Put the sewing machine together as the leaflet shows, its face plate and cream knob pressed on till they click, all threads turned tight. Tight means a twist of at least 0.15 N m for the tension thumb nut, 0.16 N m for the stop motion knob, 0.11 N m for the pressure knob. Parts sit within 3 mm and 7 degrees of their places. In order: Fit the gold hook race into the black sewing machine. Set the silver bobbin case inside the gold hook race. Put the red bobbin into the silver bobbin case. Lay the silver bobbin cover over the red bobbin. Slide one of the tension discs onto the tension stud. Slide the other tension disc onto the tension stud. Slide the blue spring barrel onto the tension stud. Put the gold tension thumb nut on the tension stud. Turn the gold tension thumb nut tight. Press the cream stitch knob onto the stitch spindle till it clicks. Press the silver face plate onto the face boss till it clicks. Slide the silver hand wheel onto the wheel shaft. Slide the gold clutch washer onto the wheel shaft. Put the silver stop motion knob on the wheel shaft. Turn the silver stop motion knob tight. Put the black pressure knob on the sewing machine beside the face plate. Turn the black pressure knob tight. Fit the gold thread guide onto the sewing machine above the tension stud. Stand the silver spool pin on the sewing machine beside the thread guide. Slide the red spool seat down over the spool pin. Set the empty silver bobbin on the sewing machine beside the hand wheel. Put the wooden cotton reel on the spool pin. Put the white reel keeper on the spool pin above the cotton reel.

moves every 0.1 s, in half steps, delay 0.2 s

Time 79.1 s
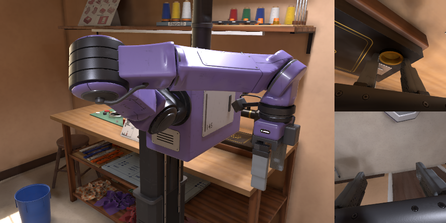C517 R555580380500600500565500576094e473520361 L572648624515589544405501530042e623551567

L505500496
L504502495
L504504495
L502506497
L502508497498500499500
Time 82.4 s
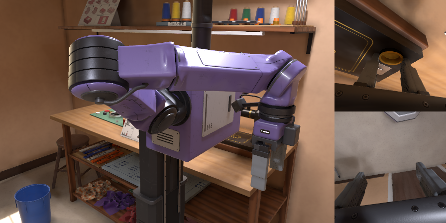C517 R555580380500600500565500576094e473520361 L572648624513589543404500528042e624551566

L503506500
L504506498
L502506497
L502506494
L503506492
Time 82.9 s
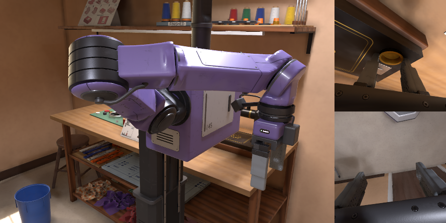C517 R555580380500600500565500576094e473520361 L572648624512589544404499528042e624550566

hold
L500506493
L498506493
hold
L496506492
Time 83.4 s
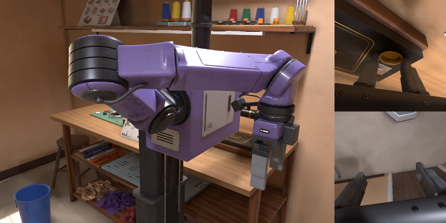C517 R555580380500600500565500576094e473520361 L572648623512589545404499528042e625550566

L494506491
L492504491
hold
L489506492
L488504493
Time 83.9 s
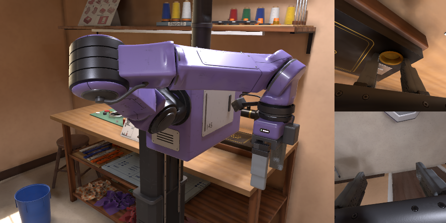C517 R555580380500600500565500576094e473520361 L572648623513588545404500528042e624550566

L491504496
L491504498
L494504501
L498504503
L499504504
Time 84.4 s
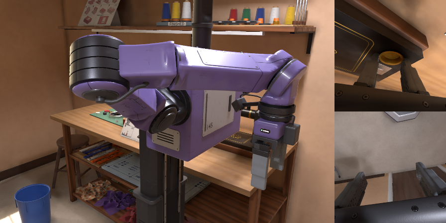C517 R555580380500600500565500576094e473520361 L572648623514589544404500529042e624551566

L502504504
L504506505
hold
hold
hold
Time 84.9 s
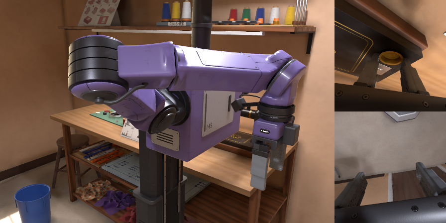C517 R555580380500600500565500576094e473520361 L572648624513589544404500528042e624551566

L500506503
L502506504
L502506507
L504506505
L505506504
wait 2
L508506503500504500500
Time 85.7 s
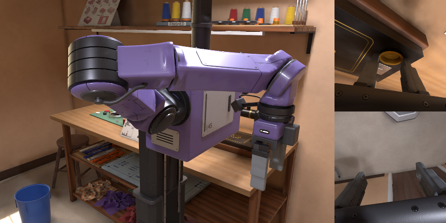C517 R554580380500600500565500576094e473520361 L572648624512589544404499528042e624551566

L508508503500506500500
L508508503500504500500
L509506502500498500500
L509506502500494500500
L509508502500496500500
L509508504500502500500
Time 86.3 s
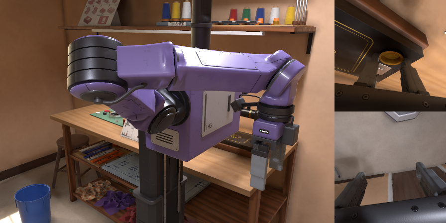C517 R554580380500600500565500576094e473520361 L572648624512589544404499528042e625550566

L508508503500508500500
L509508502
L508508503500502500500
L506508505500496500500
hold
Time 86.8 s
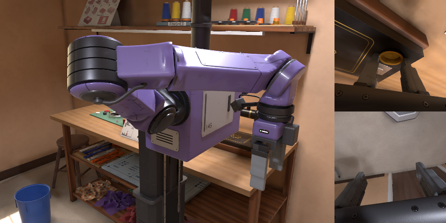C517 R554580380500600500565500576094e473520361 L572648624512589544404499529042e625550566

L509506504501500498500
L508508506501506498500
hold
L507506508500502500500
L508506509502496501500
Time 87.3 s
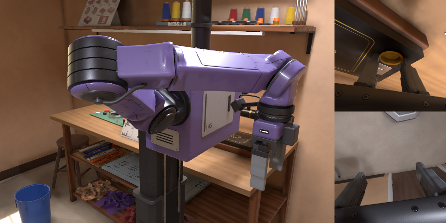C517 R554580380500600500565500576094e473520361 L572648624513589544404499529042e625551566

L510508507
L510508507503500500500
L511508508501506498500
hold
L508508509500504500500
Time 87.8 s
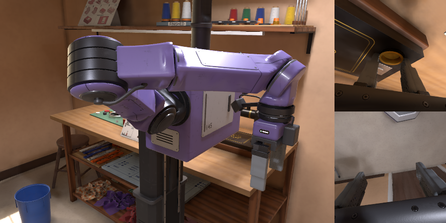C517 R554580379500600500565500576094e473520361 L572648624512589544404499528042e625550565

L510508507500498500500
L508506506501494498500
L508502503
L504500501
hold
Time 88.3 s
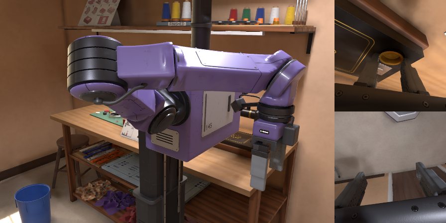C517 R554580380500600500565500576094e473520361 L572648624511589544404499527042e625550565

hold
hold
hold
L503492500500502500500
L503484500500504500500
L503476500
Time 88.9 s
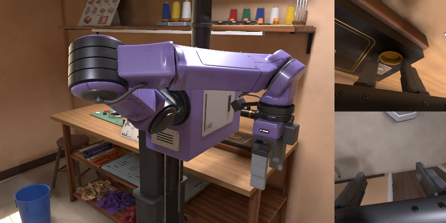C517 R555580380500600500565500576094e473520361 L572648624511589544404499526042e625550565

L503474500
L503476500
L503472500
hold
hold
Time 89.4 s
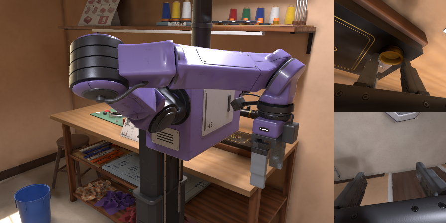C517 R555579381500600500565500576094e473520361 L572646624510589545404497528042e626549564

hold
hold
L505476496498502496500
L502478497498506496500
L504480495499510494500
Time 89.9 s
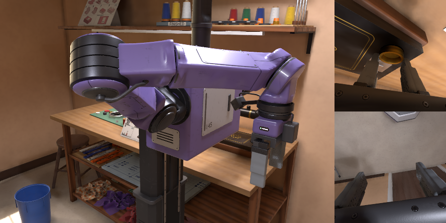C517 R555579381500600499565500576094e473520361 L572646624511589545404497528042e626549564

L504484495500514493500
L504486495500514493500
L502488494503514492500
hold
hold
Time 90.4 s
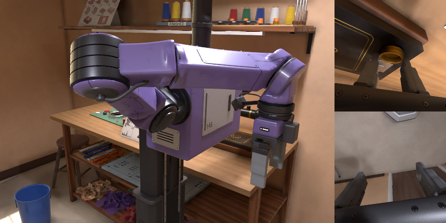C517 R555579381500600500565500576094e473520361 L572646624512589544406497534042e625550565

hold
hold
L502490497503504492500
L501490498506504492500
L503492500507506490500
L503494500510508490500
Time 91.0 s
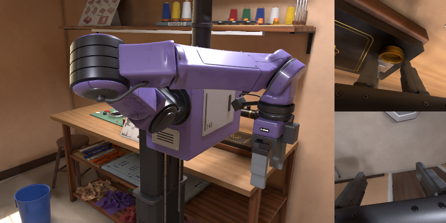C517 R555579380500600500565500576094e473520361 L573646624515589544407498536042e625550565

L503496500509510492500
L503498500506512495500
L501502498504512498500
L502502501501512498500
L500502500501508498500
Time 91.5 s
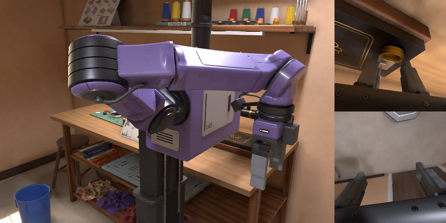C517 R555580380500600500565500576094e473520361 L573646624522585547409500542042e623552567

hold
hold
hold
hold
L502500501
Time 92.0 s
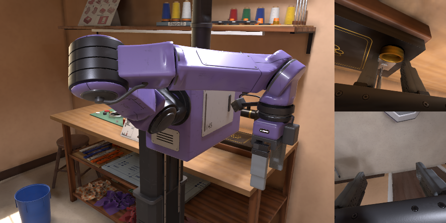C517 R555580380500600500565500576094e473520361 L573646624524585547411501545042e622553568

L500500503
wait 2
L500502503
L500506503
hold
L500506503
L500506500
hold
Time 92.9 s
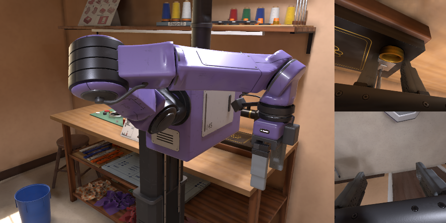C517 R555580380500600500565500576094e473520361 L573647624524585546411501545042e622553568

hold
hold
L500502500
hold
hold
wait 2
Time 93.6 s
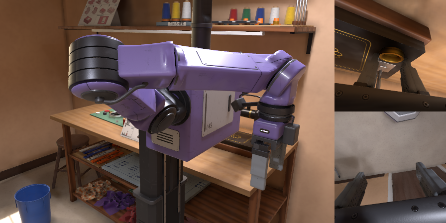C517 R555580380500600500565500576094e473520361 L573647624524585547411501545042e622553569

hold
L498502499
hold
hold
L500500497
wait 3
L498498499500500500507
hold
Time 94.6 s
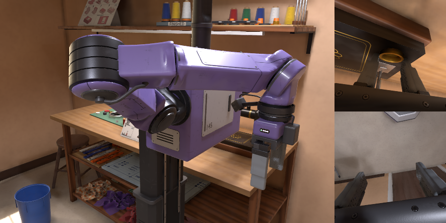C517 R555580380500600500565500576094e473520361 L573648624524585547411501545042e622553569

hold
hold
L498496499
hold
L500494497
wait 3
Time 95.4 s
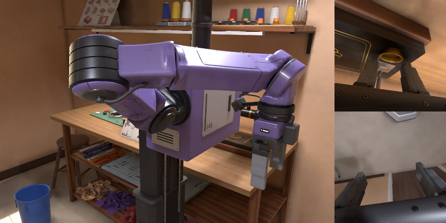C517 R555580380500600500565500576094e473520361 L573647624524585547411501545043e622553569

L498498499
hold
hold
L497498498
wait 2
L495498496
L497500498
hold
L498502499
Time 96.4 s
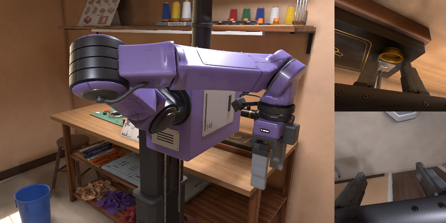C517 R555580380500600500565500576094e473520361 L573647624525585547411501545043e622553569

L498504499
L500504500
hold
hold
L500500500500500500514
hold
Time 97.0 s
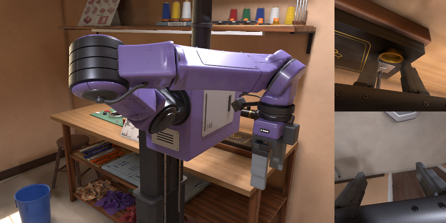C517 R555580380500600500565500576094e473520361 L572648624524585547411501545043e622553569

L500500500
hold
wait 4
L497494498499502502500
L491484496496504502500
L481468488494506505500
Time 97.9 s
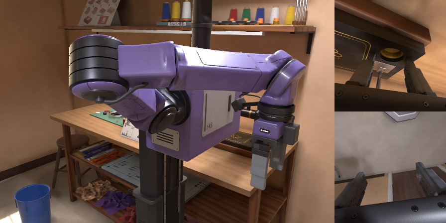C517 R555580380500600500565500576094e473520361 L572648624524585547411501545057e622553569

L474450485491508506500
L468428479490508507500
L470408477491506506500
L471382476492502504500
L478362476495498504493
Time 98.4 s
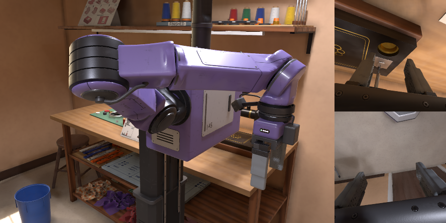C517 R555580380500600500565500576094e473520361 L568640621523588542413500549057e623551567

L486348479497494500500
L495342486500490500500
L512344501500486500500
L530352517500484500500
L553376540500484500500
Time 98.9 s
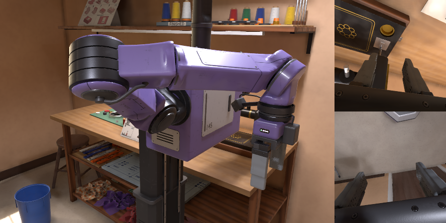C517 R555580380500600500565500576094e473520361 L565609617520589540411499545050e629547560

L569404555500484500497
L570440557501486498500
L557468548501490498500
L536488532
hold
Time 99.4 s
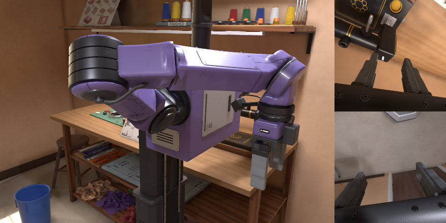C517 R555580380500600500565500576094e473520361 L575592625516589542407499537047e634544552

hold
hold
L500500500500500500500
hold
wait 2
B499500500
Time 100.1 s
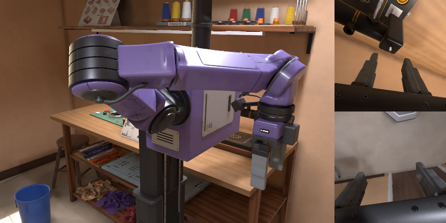C517 R555580380500600500565500576094e473520361 L578591628516589543406500535047e635544551

B495500500
B488500500
B481500500
B475500500
B469500500
B463500501
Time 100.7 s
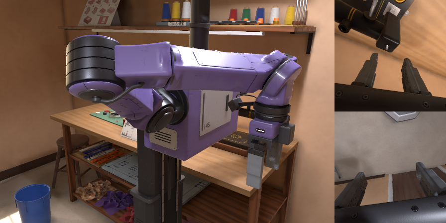C517 R551580383500600500565500576094e468520365 L575591631516589543406499535047e629544556

B458500501
B452500501
B447500500
B442500500
B439500500
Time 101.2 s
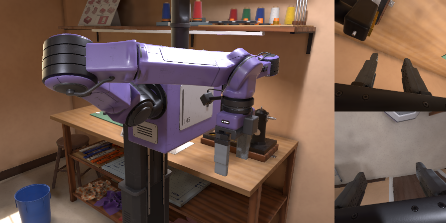C517 R535580397500600500565500576094e451520380 L558591645515589543406499535047e612544571

B435500501
B432500501
B428500500
B426500500
B424500500
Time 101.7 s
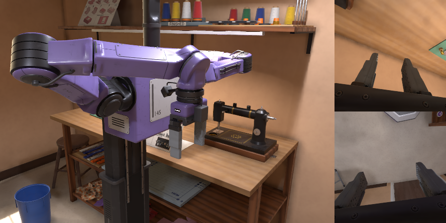C517 R510580419500600500565500576094e425520402 L533591667515589543406500535047e586544593

B424500501
B423500500
B422500500
B422500500
B424500501
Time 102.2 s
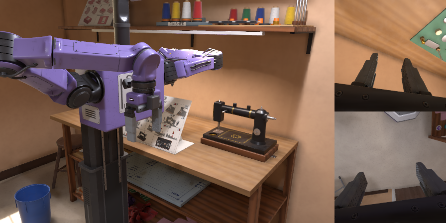C517 R479580445500600500565500576094e395520428 L503591693516589543406500535047e556544619

B426500501
B427500501
B430500500
B433500500
B437500500
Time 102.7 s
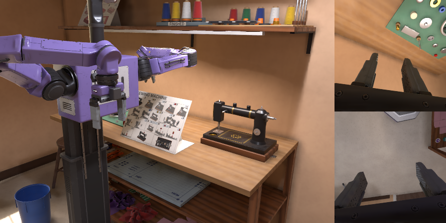C517 R450580470500600500565500576094e366520453 L472591718516589543406500535047e526544644

B440500501
B445500500
B450500500
B455500500
B460500501
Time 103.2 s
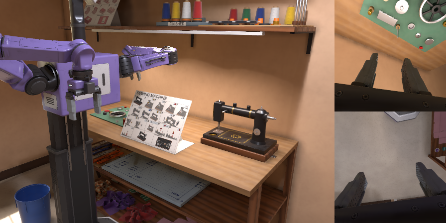C517 R424579492500600500565500576094e343520472 L447591740516589542406500535047e503544663

B466500500
B472500500
B478500500
B485500500
B491500500
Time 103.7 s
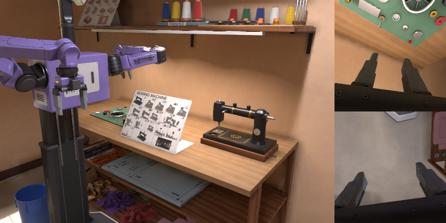C517 R412579502500600500564500576094e330520483 L434591750516589543406500535047e490544675

hold
hold
hold
hold
hold
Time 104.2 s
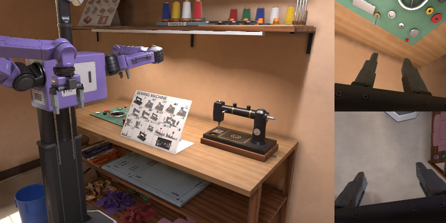C517 R410580504500600500564500576094e328520484 L432591752515589543406500535047e489544676

hold
hold
hold
L501512498
L501526498
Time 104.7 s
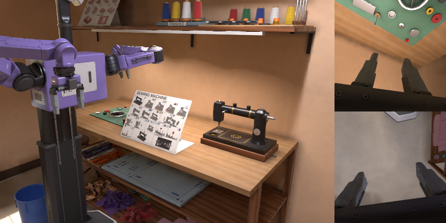C517 R410580504500600500564500576094e328520484 L432591752515589543406500535047e489544676

L503554500
L504578498
L507600498
L508612496
L508618496500498500500
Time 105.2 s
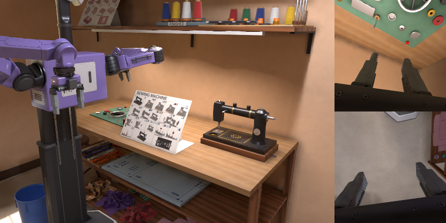C517 R410580504500600500564500576094e328520484 L433599752516589543406500535047e489544676

L508620496
L506616495
L505608496
L505588496
L504564498
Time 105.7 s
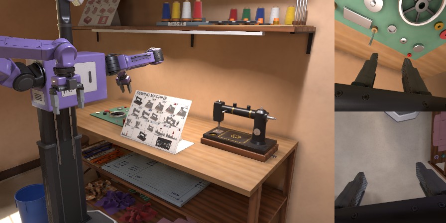C517 R410580504500600500564500576094e328520484 L434624752515589543406500534047e487547679

L502538497
hold
hold
hold
hold
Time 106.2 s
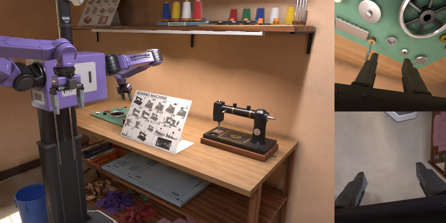C517 R410580504500600500564500576094e328520484 L435633751515589543406500534047e486548681

L502512507
L505526516
L508550529
L510570540
L514584548
L515588549
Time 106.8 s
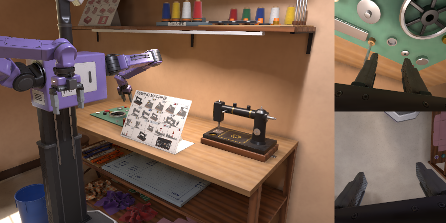C517 R410580504500600500564500576094e328520484 L436639755515589543406500534047e484550684

L513580545501500498500
L512568537
L509550527
L508534519
L504518511
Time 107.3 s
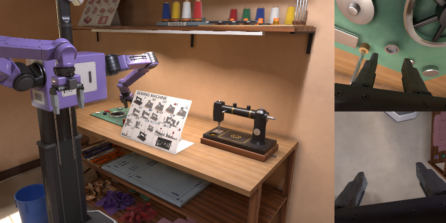C517 R410580504500600500564500576094e328520484 L438653763516589543406500534047e477555692

hold
hold
hold
L500500500
hold
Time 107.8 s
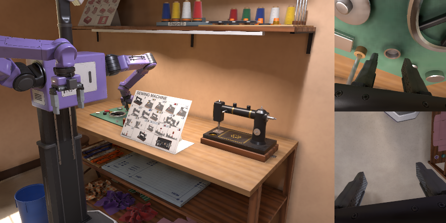C517 R410580504500600500564500576094e328520484 L439656764516589543406500534047e476556693

L500502500
L499506502
L499512502499502502500
L499518502
L499518502
L497514500
L498508499
hold
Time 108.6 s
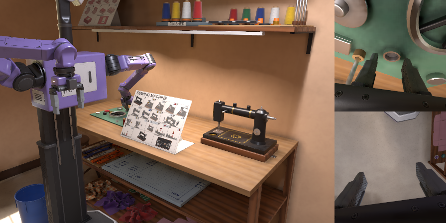C517 R410580504500600500564500576094e328520484 L439659765516589542406500535047e474557694

L501500498500500500460
L500500500500500500460
L500500500500500500468
hold
hold
